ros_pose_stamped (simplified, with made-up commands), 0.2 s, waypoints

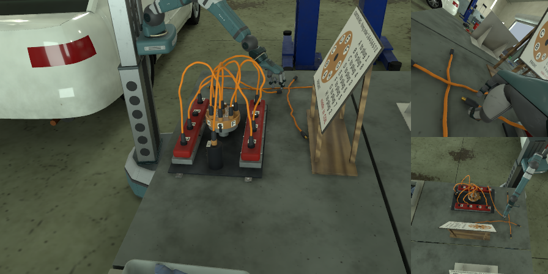R 667 -425 891, 13 -3 -99, 76 -64 12, 17, tips 15 24 124, 15 69 126, 6 44 74. Base. Camera 431 -2005 1660, -6 84 -55, 100 3 -7
pose: {position: {x: 0.6668, y: -0.4252, z: 0.8913}, orientation: {x: 0.905, y: 0.420, z: 0.052, w: 0.040}}
gripper: {position: 0.0172}
thumb: {thumb_x: 0.0150, thumb_y: 0.0243, thumb_z: 0.1242}
index: {index_x: 0.0150, index_y: 0.0694, index_z: 0.1256}
middle: {middle_x: 0.0065, middle_y: 0.0437, middle_z: 0.0739}
base: {forward: 0.0000, left: 0.0000, turn_left: 0.000}

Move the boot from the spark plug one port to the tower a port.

pose: {position: {x: 0.6415, y: -0.4097, z: 0.9222}, orientation: {x: 0.917, y: 0.394, z: 0.059, w: 0.011}}
gripper: {position: 0.0166}
thumb: {thumb_x: 0.0151, thumb_y: 0.0244, thumb_z: 0.1242}
index: {index_x: 0.0151, index_y: 0.0695, index_z: 0.1257}
middle: {middle_x: 0.0062, middle_y: 0.0438, middle_z: 0.0738}
